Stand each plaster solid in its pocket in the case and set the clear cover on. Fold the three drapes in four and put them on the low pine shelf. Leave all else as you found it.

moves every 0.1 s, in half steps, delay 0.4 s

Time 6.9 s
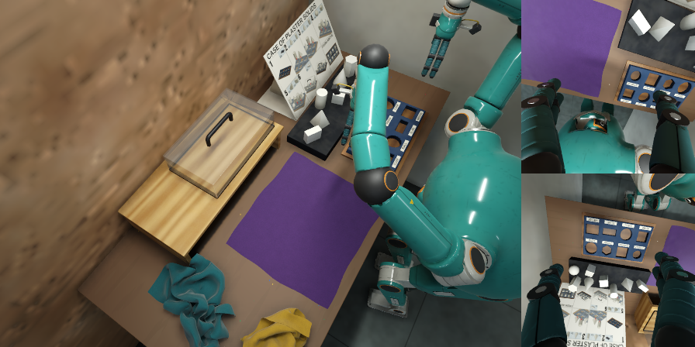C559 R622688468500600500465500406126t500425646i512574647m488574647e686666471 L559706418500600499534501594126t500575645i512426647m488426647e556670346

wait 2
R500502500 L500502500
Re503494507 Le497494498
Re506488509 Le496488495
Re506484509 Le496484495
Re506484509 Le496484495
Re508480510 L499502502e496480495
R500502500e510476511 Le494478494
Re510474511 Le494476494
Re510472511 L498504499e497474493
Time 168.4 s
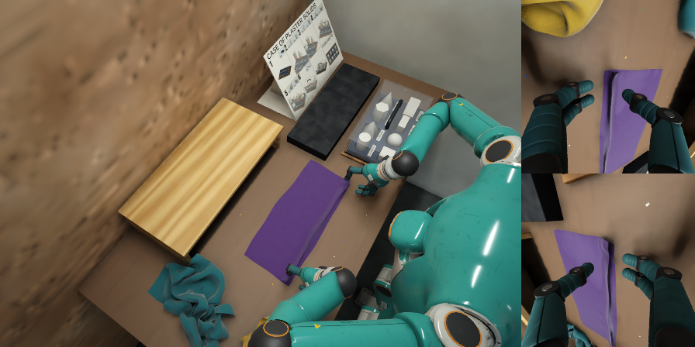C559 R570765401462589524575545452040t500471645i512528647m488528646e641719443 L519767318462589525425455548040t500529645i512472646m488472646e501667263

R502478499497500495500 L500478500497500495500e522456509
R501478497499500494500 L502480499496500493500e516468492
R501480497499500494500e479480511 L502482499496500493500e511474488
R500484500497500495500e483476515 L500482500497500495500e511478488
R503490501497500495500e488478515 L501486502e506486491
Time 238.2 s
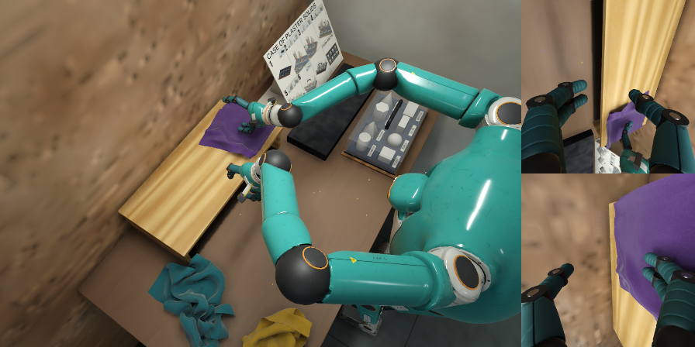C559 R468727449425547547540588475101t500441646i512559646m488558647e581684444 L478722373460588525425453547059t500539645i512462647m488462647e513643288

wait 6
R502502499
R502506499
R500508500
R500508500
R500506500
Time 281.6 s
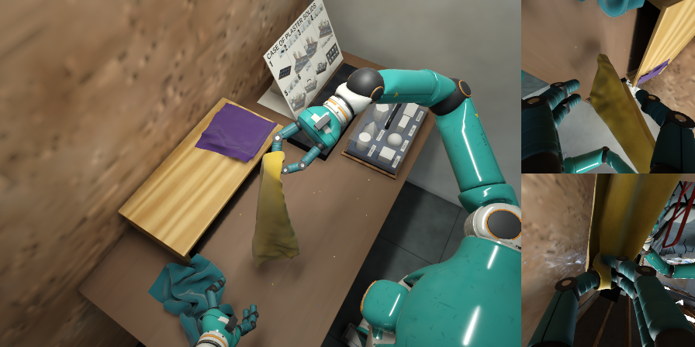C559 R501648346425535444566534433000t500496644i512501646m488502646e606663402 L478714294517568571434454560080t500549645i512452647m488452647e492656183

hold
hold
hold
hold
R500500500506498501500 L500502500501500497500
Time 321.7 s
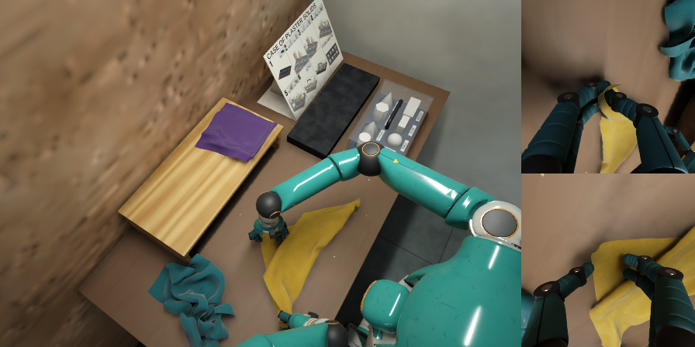C559 R497772355499600500597501523042t500470645i512529646m488529646e565699381 L510771289458587527426450546000t500501644i512496647m488496648e481671252

R500502500
R500504500
R500506500
R500508500
R500508500
R500506500
R500506500
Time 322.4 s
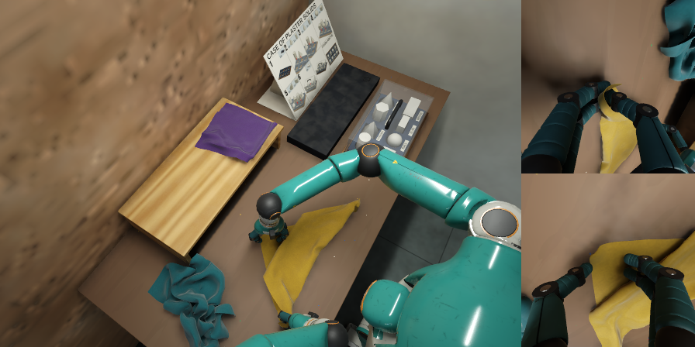C559 R497773355499600500597501522044t500469645i512530646m488530647e565700381 L509771289458587527426450546000t500501644i512496647m488496648e481671252

R500506500
R500508500
hold
hold
R500506500t500504500i500496500m500495500
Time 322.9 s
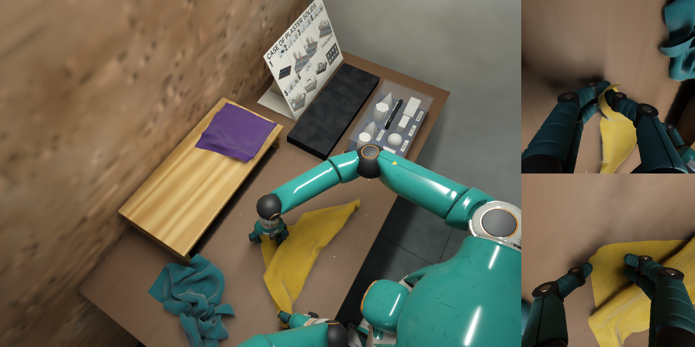C559 R497775355499600500597501522044t500469645i512530646m488530647e565701381 L510771289458587527426450546000t500501644i512496647m488496648e481671252

hold
Rt500504500
R500504500t500504500i500496500m500496500
Rt500504500m500496500
Rt500504501i500496501m500496501
Rt500504501m500496501
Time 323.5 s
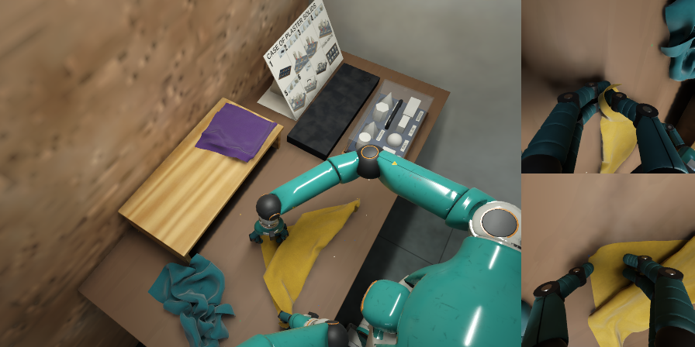C559 R497775355500600500597500522039t500472645i512528646m488528646e565701380 L510771289458587527426450546000t500501644i512496647m488496648e481672252

R500506500t500504500i500496500m500496500
Rt500506500i500495500m500495500
Rt500506500m500495500
Rt500505500i500496500m500496500
Rt500506500i500496501m500496501
Rt500506500i500496501m500496501
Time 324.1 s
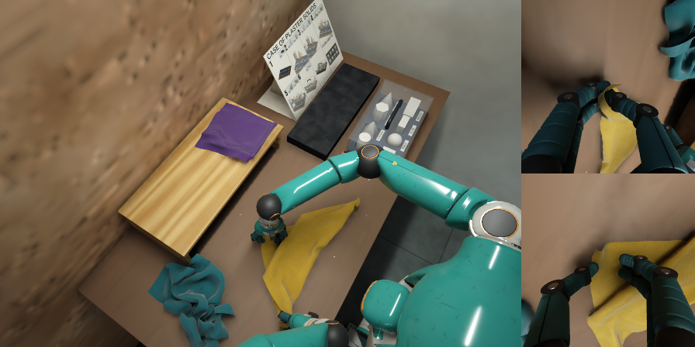C559 R497775355500600500597500522027t500478646i512523646m488522647e565701381 L510771289458587527426450546000t500501644i512496647m488496648e481671252

Rt500505500i500496500m500495500
Rt500506500i500495500m500494500
R499506498t500506500i500495500m500495500
Rt500505500m500495500
Rt500506500i500495500m500495500
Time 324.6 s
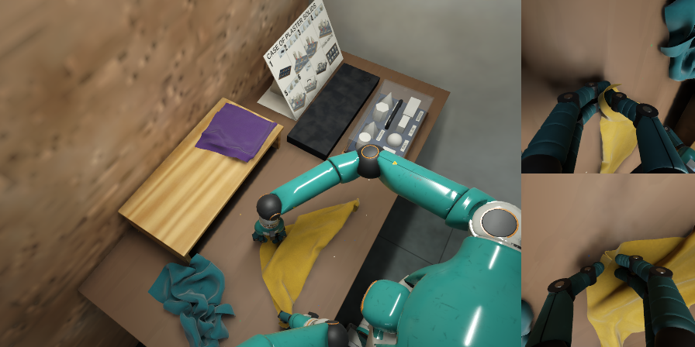C559 R497775355499600500597500522013t500487646i512517647m488516647e565701381 L510771289458587527426450546000t500501644i512496647m488496648e481671252

Rt500506500i500495500m500494500
Ri500495500m500494500
Rt500501500i500494500m500494500
Rt500501499i500494499m500493499
Ri500493499
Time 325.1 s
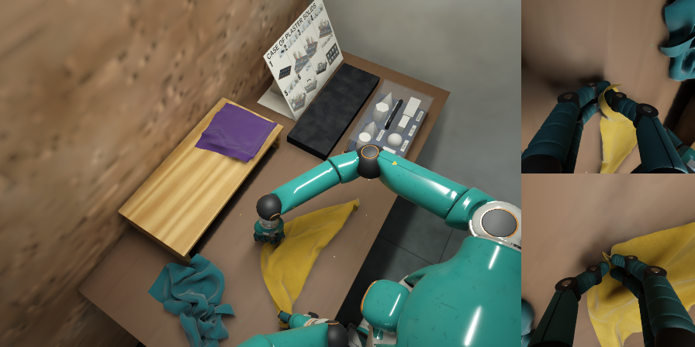C559 R497775355499600500597501522000t500494646i512512647m488509647e565701381 L510771289458587527426450546000t500501644i512496647m488496648e481671252

Rt500508496i500495497m500495497
Rt500518491i500488494m500488494
R501506502t500526485i500482490m500482490
Rt500524484i500481490m500481489
R500504500t500521486i500483491
R500504500m500485491
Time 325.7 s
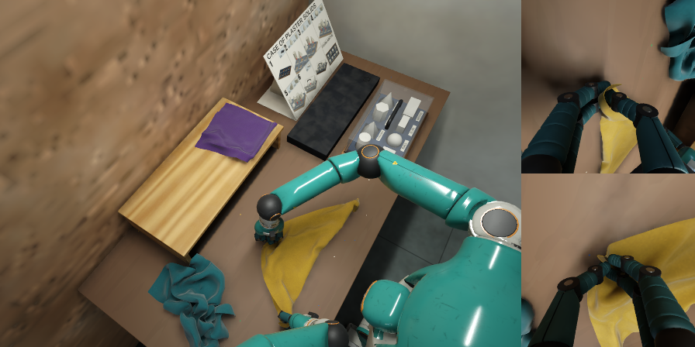C559 R497775355499600500597501522000t500496646i512508647m488502647e565701381 L510771289458587527426450546000t500501644i512496647m488496648e481671252

Rt500519487
R500506500i500484492
hold
hold
R502508499
hold
R500506500
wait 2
R503492501 L498492501500498500500
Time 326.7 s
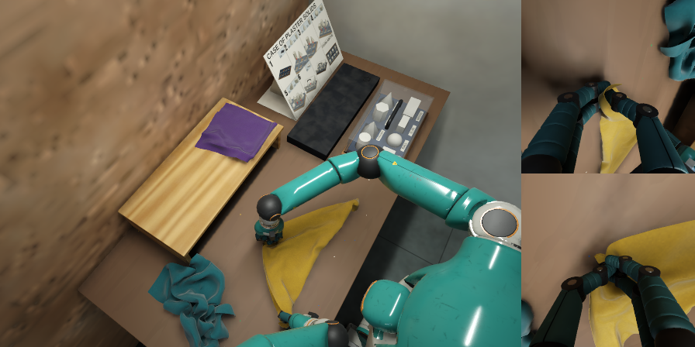C559 R497775355499600500597501522000t500503643i512504645m488498644e565701381 L510771289458587527426450546000t500501644i512496647m488496648e481671252

R504474500501500502500 L499480503499498498500
R504452502502500503500 L498468504498496497500
R508438505504502502500 L497460507498496494500
R513434509502506503500 L495452510498496494500e506446484
R518436513502512506500 L494446516500496496500e510438486
R522440519502514506500t500491503i500504502m500506502 L493444519500496496500e513440482
R521438522503516508500 L491442520500496496500e515440479
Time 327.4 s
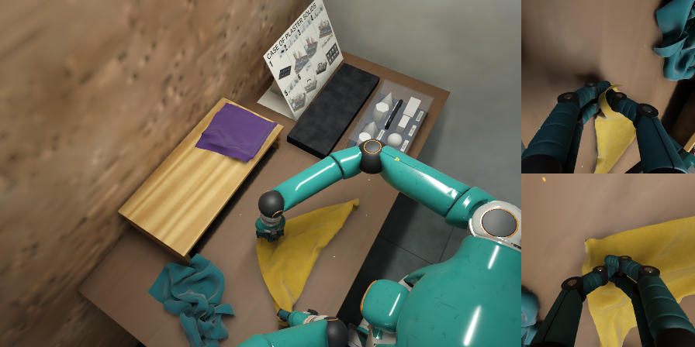C559 R498768356498600501597502522000t500503643i512503645m488498644e566698383 L509766290459588525424452545000t500501644i512496647m488496648e481667250

R524442523503516505500t500494502i500502501m500504502 L491444520500496496500e514444477
R521442522503516505500t500501498i500497498m500499499 L491442520500496496500e517448478
R521442522502516506500t500499499i500498499m500501500 L492442521500498496500e518450476
R524440523503516508500t500496501i500501500m500504501 L490442521498498497500e518454476
R523440521503514508500t500496501 L491442523498498497500e517460478
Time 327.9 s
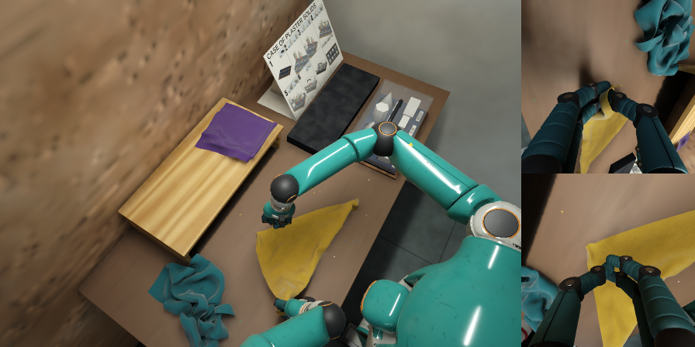C559 R503750360492600505599508510000t500500643i512505646m488500645e573689390 L507751294462590523421456542000t500501644i512496647m488496648e484651245

R525444520502514506500m500505502 L492444521500498496500e518464479
R525440520500516507500t500496501 L491442523
R526438519501516509500m500505502 L490440525498502501500
R528442518501516509500t500495501m500506502 L493440526
R526442519501516509500i500502501 L492440524498502501500
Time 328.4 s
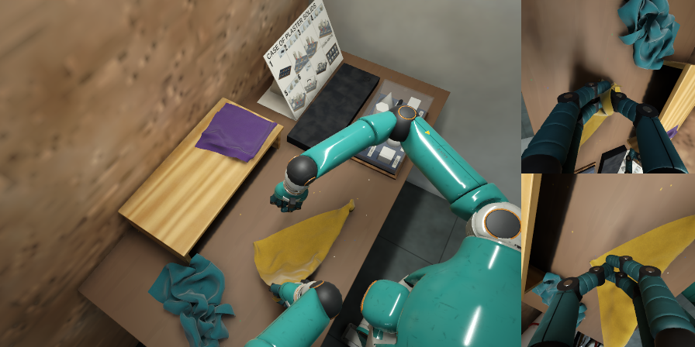C559 R509734366485599509599515496000t500499642i512505645m488499644e582680396 L505735300465591522418459540000t500501644i512496647m488496648e489638239

R526442519501516509500t500495501 L490440525e516476492
R528442518500516507500m500507503 L490440525500502500500e519474493
R528442518500516507500t500495501m500508503 L490440525
R525438517501516509500t500495501 L493438526498502501500
R525444517501516509500t500494501 L492444524498504501500
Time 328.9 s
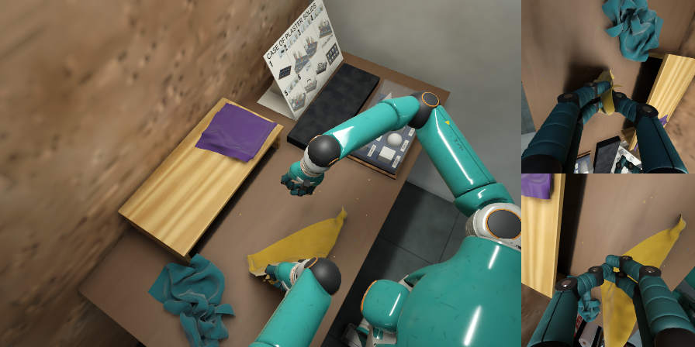C559 R516717372478597513595524481000t500498641i512505645m488499644e592671400 L502718307465591521419459542000t500501644i512496647m488496648e493630234

R524440515501514509500m500509503 L491440523
R523438509501512509500m500509504 L491436520499502503500
R520436509501512509500t500495502 L493436519499504503500
R519436507500512507500i500499500 L493436519499504503500
R519436507500512507500t500489504i500499501m500512505 L493434519499504503500
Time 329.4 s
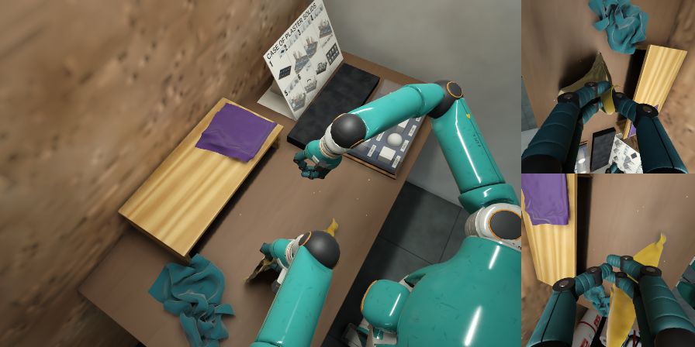C559 R523700376472594517588533467000t500497640i512506646m488499643e602664401 L499701314465591522420459544000t500501644i512496647m488496648e497625233

R518436505498512508500 L492434517499504503500e518480503
R517438504498512508500t500490503m500508503 L494438516500502504500
R514450503500510507500t500495501i500499500m500501500 L496450512502502503500
R509468504500506504500m500499500 L496468509
R504480502t500494500m500499499 L496480505
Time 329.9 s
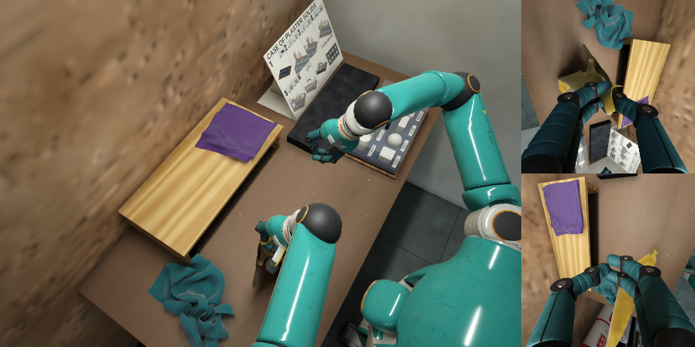C559 R529682378466592521581540457000t500491642i512506647m488506647e608657401 L497683319464591522422458547000t500501644i512496647m488496648e501622234

Rt500505497i500492496m500492496
Rt500515493i500486493m500485492
Rt500523489i500482490m500481490
Rt500516492i500487493
Rt500507496i500493496m500494497
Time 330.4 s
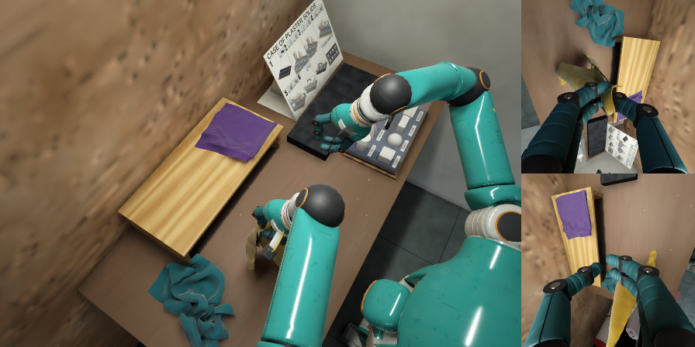C559 R532672379463590523576543452007t500482644i512505647m488508648e611652399 L496673322463590523424456547000t500501644i512496647m488496648e504618234

Rt500501500i500498499m500499500
Rt500494503i500503502m500504503
Rt500491504i500506503m500507504
hold
Rt500501500i500499500m500500499
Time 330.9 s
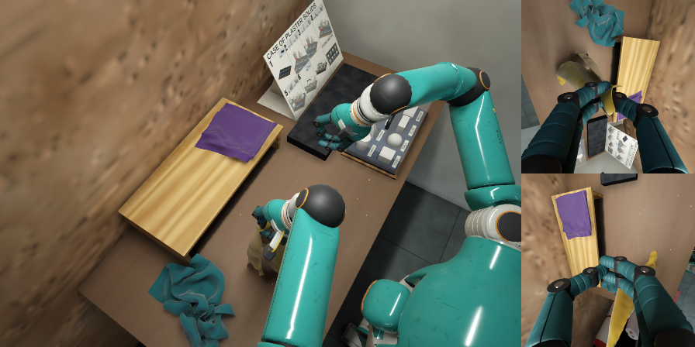C559 R532672379463590523576543452000t500492640i512497643m488498643e611652399 L496673322463590523424456547000t500501644i512496647m488496648e504618234

Rt500513494i500490495m500490495
Rt500522489i500484491m500484491
Rt500517491
Rt500511495i500491495m500492496
Rt500504499i500496498m500497499
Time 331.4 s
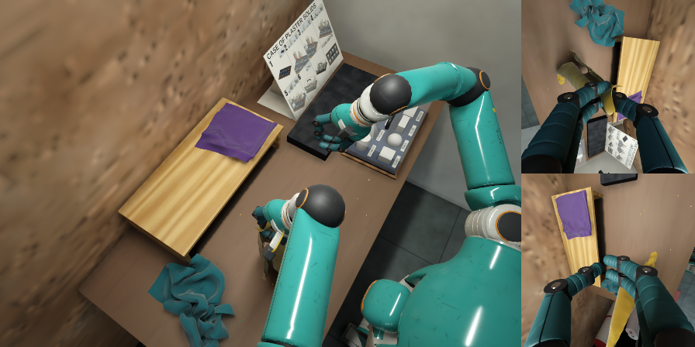C559 R532672379463590523576543452000t500486643i512501645m488503645e611652399 L496673322463590523424456547000t500501644i512496647m488496648e504618234

Rt500497501i500501500m500502501
Rt500492503i500505503m500505503
Ri500505502
Rt500495502
Rt500504498i500497498m500497498
